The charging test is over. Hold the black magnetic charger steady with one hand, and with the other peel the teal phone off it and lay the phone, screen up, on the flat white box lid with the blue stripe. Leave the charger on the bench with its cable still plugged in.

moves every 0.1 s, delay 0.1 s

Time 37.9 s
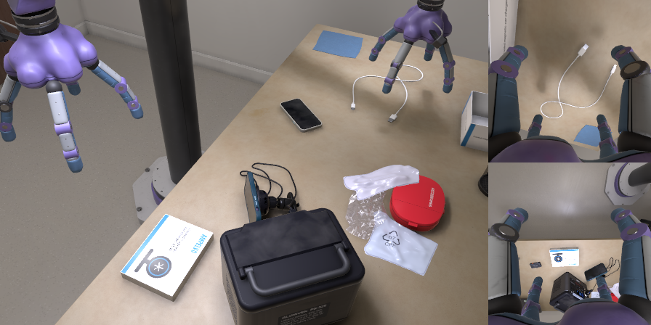C544 R427622393500600500596500528196t500390679i609500679m500609679r391500679 L614659493500600500429500429195t500610679i610500679m500390679r390500679

hold
Rt500498499i503500499m500503499r497500499
Rt500490494i510500495m500510495r490500495
Rt500480488i520500489m500520489r480500489
Rt500477483i524500485m500524485r476500485
Rt500483486i520500487m500520487r480500487
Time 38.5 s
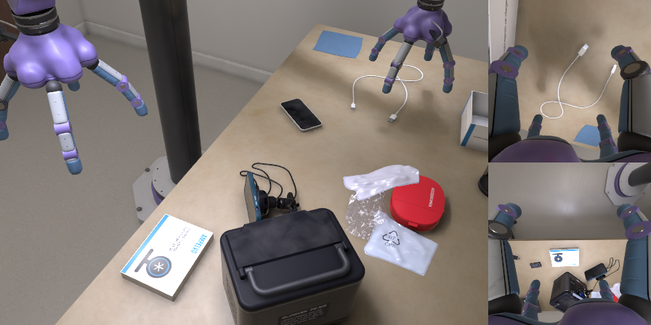C544 R427622393500600500596500528196t500372668i626500670m500626670r374500670 L614659493500600500429500429195t500610679i610500679m500390679r390500679

Rt500490490
Rt500497496
hold
Ri501500499m500501499r499500499
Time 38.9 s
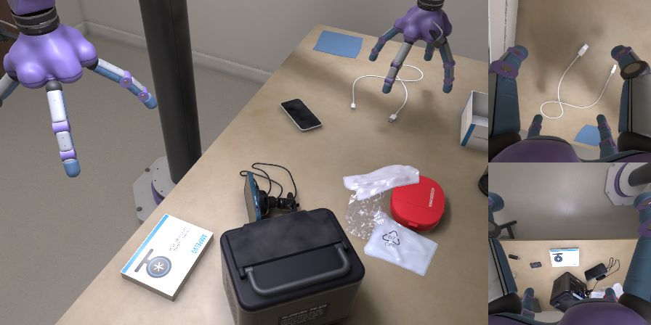C544 R427622393500600500596500528196t500363659i637500662m500637662r363500662 L614659493500600500429500429195t500610679i610500679m500390679r390500679

Li503500499r497500499
Li513500495r487500495
Li523500489r477500489
Li529500483r471500483
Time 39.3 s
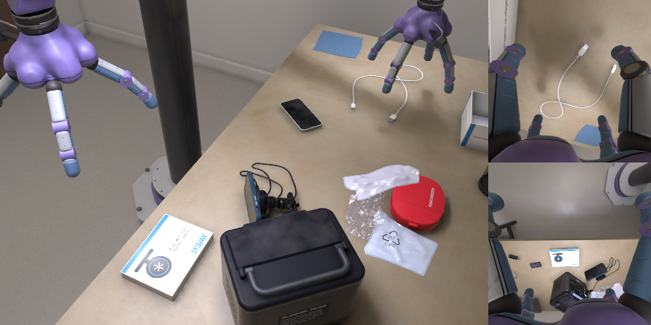C544 R427622393500600500596500528196t500364659i638500662m500638662r362500662 L614659493500600500429500429195t500610679i621500674m500390679r379500674

Li523500484r477500484
Li514500489r486500489
Li507500494r493500494
hold
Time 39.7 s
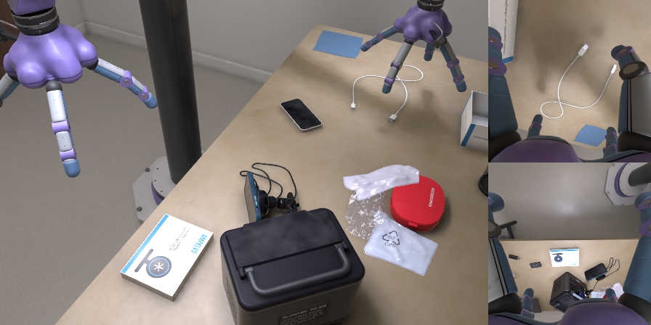C544 R427622393500600500596500528196t500364659i638500662m500638662r362500662 L614659493500600500429500429195t500610679i644500659m500390679r356500659

Rt500501502i499500501m500499501r501500501 Lt500499500m500501500
R502501500501501499500t500512511i487500508m500487508r513500508 L499500499t500488500i501500499m500512500r499500499
R505502501503502497500 L498501497m500512500
R510505503505504494500t500511509i489500506m500489506r511500506 L496502494499499501500t500489500m500511500
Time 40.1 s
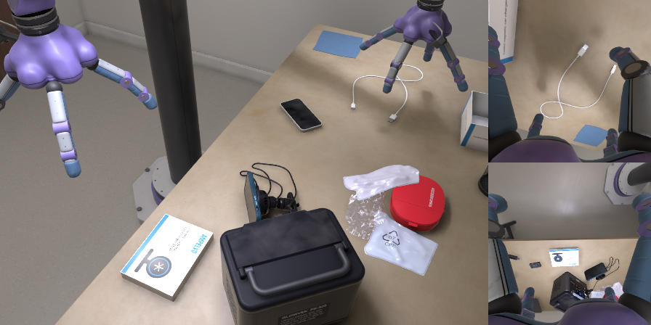C544 R428622394502600502596498526196t500372667i629500667m500629667r371500667 L614660493500600500429500429180t500600679i646500658m500400679r354500658

R516508505507506490500t500503502i493500504m500493504r507500504 L494502491498499502500t500494500m500511500
R521508506509507487500t500502502i495500503m500495503r505500503 L493503490497499502500t500495500m500511500
R524508507510508486500t500502501 L492503489497499502500t500495500m500511500
R525506507509508486500t500501500i495500502m500495502r505500502 L492503488497499502500t500494500m500511500
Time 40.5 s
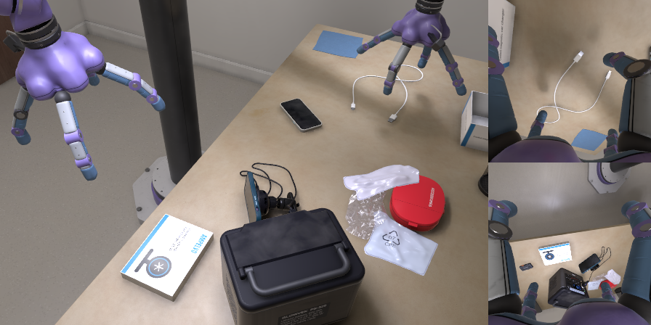C544 R436625397519597513597479515196t500377671i622500671m500622671r378500671 L611661488497600497430496428160t500592679i646500657m500412679r354500657

R526505507508509485500t500507502i487500505m500487505r513500505 L492503488497499502500t500493500m500511500
R526504508508509484500t500502501i496500502m500496502r504500502 L492503488497499502500t500492500m500511500
R526503508509509484500t500505503i492500504m500492504r508500504 L492502488497499502500t500492500m500511500
R526502507508509485500t500507503i489500504m500489504r511500504 L492502488497499502500t500492500m500512500
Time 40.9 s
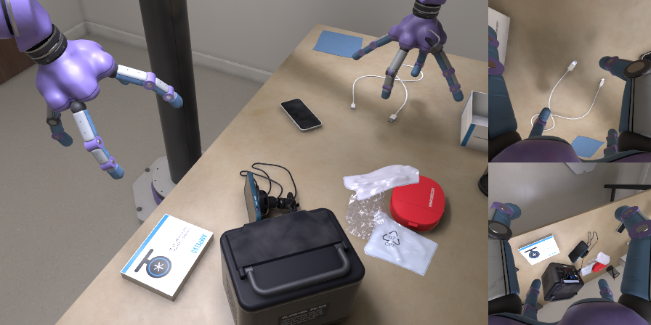C544 R447627400538590520592461501196t500381672i615500674m500615674r385500674 L608662484495600493432491428141t500585679i646500657m500423679r354500657

R525501507508509485500t500498499i507500497m500507497r493500497 L491502488497499502500t500492500m500512500
R524499506508510485500 L491502488497499502500t500492500m500512500
R523497505508510485500 L492501488497498502500t500492500m500512500
R522496504507510485500 L492502489497498502500t500492500m500512500
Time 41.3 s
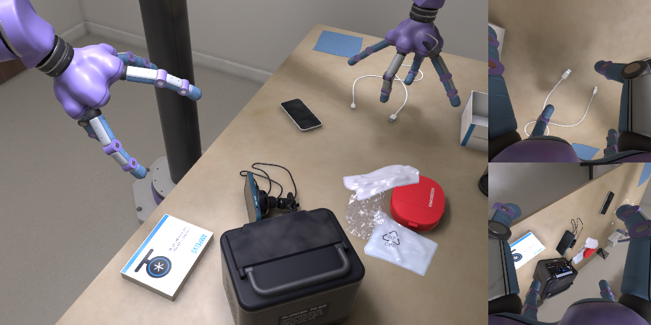C544 R459626403561576523579442481196t500380672i620500672m500620672r380500672 L604663478492599488434486427115t500573679i646500657m500439679r354500657

R521495503507511485500t500499500 L492501488497499502500t500489500m500512500
R519495502507511485500 L491501488497499502500t500488500m500513500
R518494501508511486500 L491501488497499502500t500488500m500513500
R516493500508512487500 L491502488497499503500t500487500m500513500
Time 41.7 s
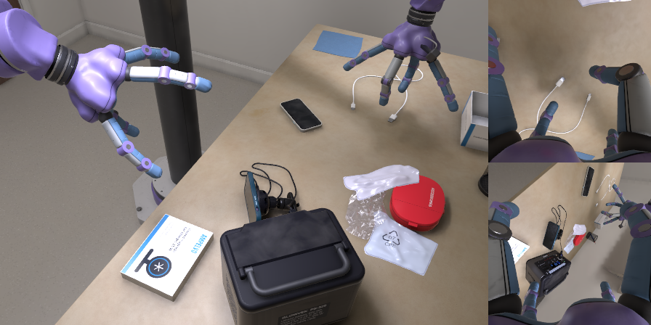C544 R467624403577561520564431466196t500378671i621500672m500622672r379500672 L600663473489598485435481426090t500562679i646500657m500452679r354500657

R515493498507513487500 L492501488497499502500t500487500m500513500
R512493496507513487500 L492500488497499502500t500487500m500506500
R510493494508513487500 L491502489497499502500t500487499m500506499
R510493493508513488500 L492502489497499502500t500487499
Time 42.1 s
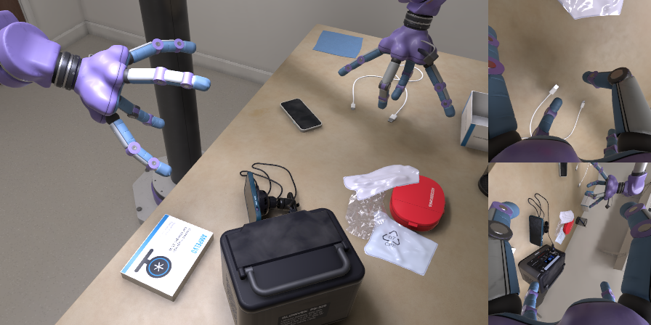C544 R473620402589545510543426447196t500378671i622500672m500622672r378500672 L596663468486597480437476426062t500546679i646500657m500464679r354500657

R510493494508513488500 L491501488498498502500t500497499m500505498
R509493494508513489500 L491500488498498502500t500493497i495500504m500516494r505500504
R507494492509513490500 L491501488497499502500t500496500i500500501m500501500r500500501
R506495492509513490500 L491502489497499503500t500497501m500497502
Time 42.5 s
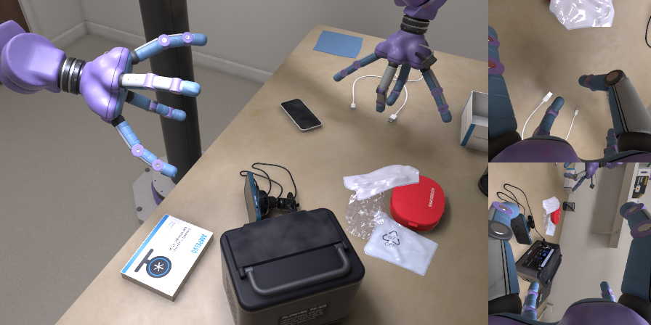C544 R478616398596527495517430431196t500378672i622500672m500622672r378500672 L592664462484596476440471426040t500535677i643500659m500475676r357500659

R504496490509514490500 L491501489497499503500t500499502
R502498489510514491500 L491500488497498502500t500498499m500503499
R500499489510514492500 L491500488497498502500t500498500m500499500
R500501490511514493500 L491501488497499502500t500499500
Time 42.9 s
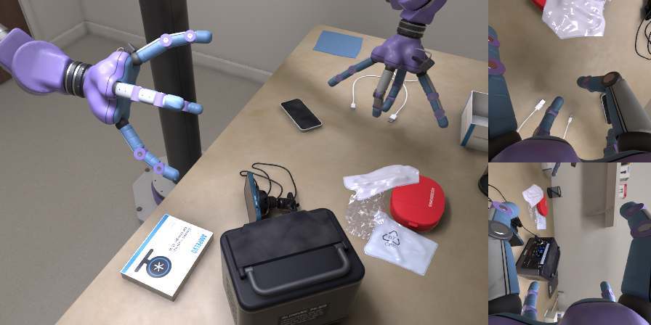C544 R479615393597517481496439421196t500378672i622500672m500622672r378500672 L589664458481594473442467425043t500533678i646500658m500470678r354500658

R500503491512513494500 L491501489497499502500
R501505491512513494500 L491501489497498502500m500498501
R501507490513512494500 L491501489498498502500
R501509491514511495500 L491501488498499503500
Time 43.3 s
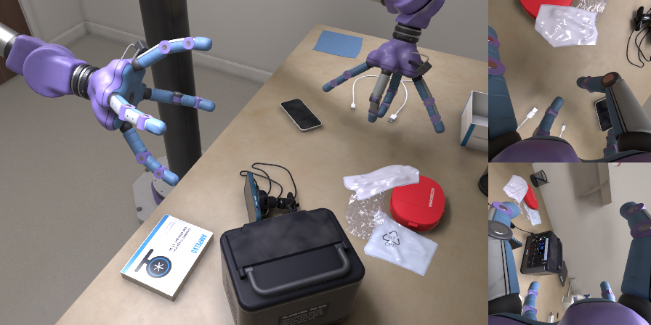C544 R479616388592513464473457414196t500378672i622500672m500622672r378500672 L584665452478592468445462425045t500533679i646500658m500467679r354500658

R500511492515511496500 L491501489497499503500
R501514494515510496500 L490501489497498502500
R502517495516509497500 L490502490498498502500
R504519495516507497500 L490501489498498502500
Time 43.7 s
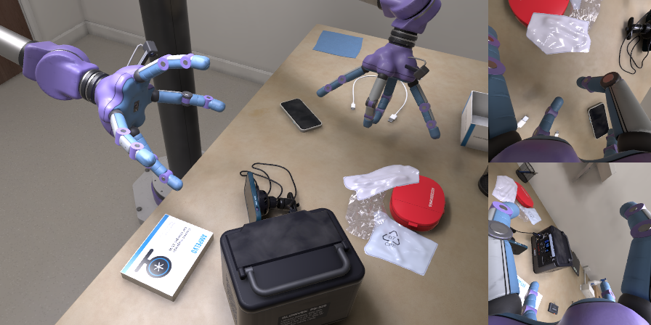C544 R479621385588516455459476412196t500378672i622500672m500622672r378500672 L580665448476591465448458426046t500533679i646500658m500467679r354500658

R506520497517505498500 L491501490497499502500
R508523500518503498500 L490502490497499503500
R510524502519501498500 L490502489497498503500
R512524503519499498500 L490502489498498502500
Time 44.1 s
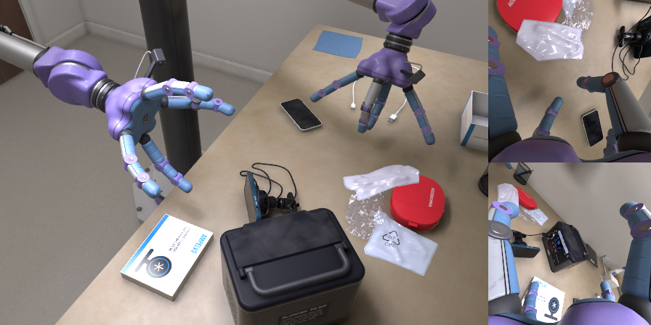C544 R482632385586526455453504412196t500378672i622500672m500622672r378500672 L576666443473588461452452426046t500533679i646500658m500467679r354500658

R513523505519497498500 L489503490498498502500
R514523507518495498500 L490503490497498502500
R514522508517494498500 L490503490497498503500
R514521508517492497500 L490502490498498503500
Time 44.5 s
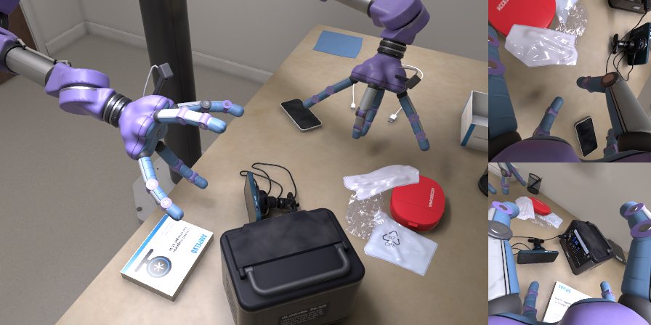C544 R488642388589533469459529413196t500378672i622500672m500622672r378500672 L571667438472586457456448427046t500533679i646500658m500467679r354500658

R514519508516491496500 L490502490498499502500
R513517508515490495500 L489504491498498502500
R511515507514489494500 L489504491498498503500
R508514505513489492500 L489504490498498503500
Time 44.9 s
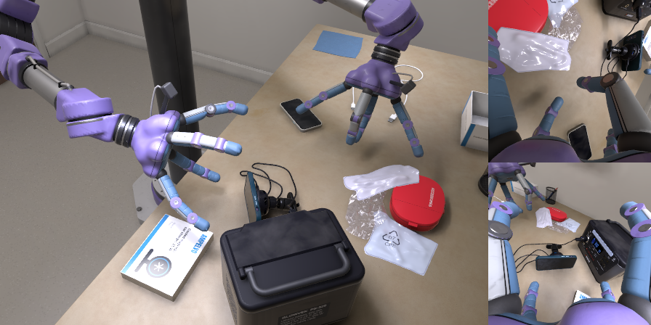C544 R494649392595531490475551418196t500378671i622500672m500622672r378500672 L566668434470583454460445427046t500533679i646500658m500467679r354500658

R505513503512490491500 L489503490498498502500
R501512500511490490500 L489505492498498502500
R497511498510491488500 L489505492498498502500
R493509496508493488500 L489505492498498503500
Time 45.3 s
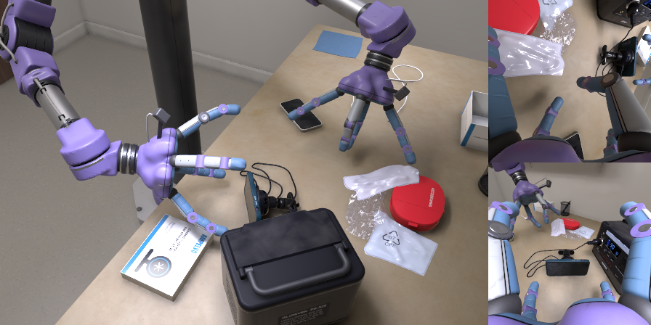C544 R495653393598518506493564424196t500378672i622500672m500622672r378500672 L562670431468581451463442427046t500533679i646500658m500467679r354500658

R491507495506495490500 L488505491498498503500
R492505495504497493500 L489505492498498502500
R494504496502499495500 L489505493498498502500
R495502497 L491505495498498502500
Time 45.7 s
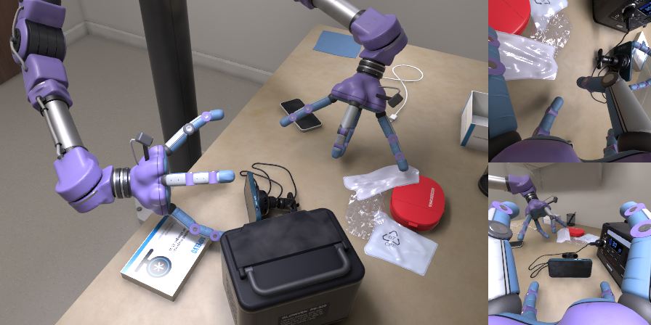C544 R491656391599503514508570429196t500378672i622500672m500622672r378500672 L557672427467579448468439428046t500533679i646500658m500467679r354500658

R497502499501500499500 L494503496
L497502498
L499501499500500501500
hold
